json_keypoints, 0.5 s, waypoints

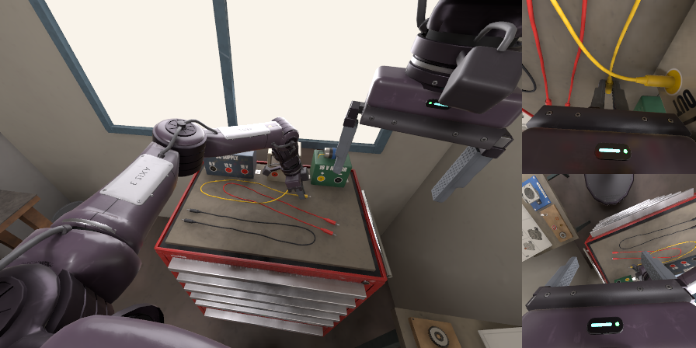R 375 -32 407, 0 0 -100, 0 100 0, 110. L 650 109 16, 9 -37 -93, 97 25 0, 12. Base. Camera 132 36 591, 66 31 -69, 42 -91 0
{"right": {"points": [375.3, -32.3, 526.8, 375.1, -97.4, 406.9, 375.1, 32.6, 406.8]}, "left": {"points": [639.0, 153.6, 126.7, 665.7, 113.4, 15.6, 635.0, 105.5, 15.6]}, "base": [0.0, 0.0, 0.000]}

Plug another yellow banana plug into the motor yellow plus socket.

{"right": {"points": [375.5, -32.2, 526.8, 375.1, -97.4, 406.9, 375.1, 32.6, 406.7]}, "left": {"points": [634.4, 151.2, 139.2, 657.8, 111.4, 27.9, 638.0, 104.9, 28.1]}, "base": [-0.1, 0.0, 0.000]}
